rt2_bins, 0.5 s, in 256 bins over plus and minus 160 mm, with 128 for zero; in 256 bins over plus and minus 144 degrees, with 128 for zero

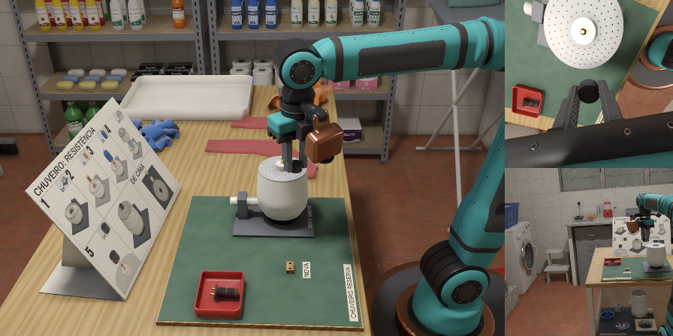R 484 64 209, 0 1 -100, -89 -46 -1, 27. Camera 564 1036 805, 1 -85 -53, -100 1 -3

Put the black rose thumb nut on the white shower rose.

0 142 90 129 128 128 157 255
